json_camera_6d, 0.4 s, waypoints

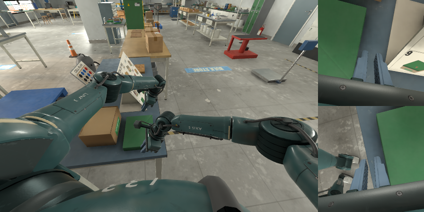R -72 197 549, -47 68 56, -10 -68 73, 14. L -99 15 744, -47 68 56, -10 -67 73, 14. Base. Head 23 43. Camera 584, 0 -73 -68
{"right": {"position": [-0.072, 0.197, 0.549], "rotation": [-0.876, -0.285, -0.389, -0.104, -0.677, 0.729], "gripper": 0.014}, "left": {"position": [-0.099, 0.015, 0.744], "rotation": [-0.878, -0.285, -0.385, -0.104, -0.670, 0.735], "gripper": 0.014}, "base": [0.000, 0.000, 0.000], "head": [0.399, 0.749]}

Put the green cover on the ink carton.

{"right": {"position": [-0.092, 0.223, 0.577], "rotation": [-0.876, -0.281, -0.393, -0.108, -0.679, 0.726], "gripper": 0.014}, "left": {"position": [-0.120, 0.049, 0.764], "rotation": [-0.878, -0.285, -0.384, -0.103, -0.672, 0.734], "gripper": 0.014}, "base": [0.000, 0.000, 0.000], "head": [0.398, 0.749]}
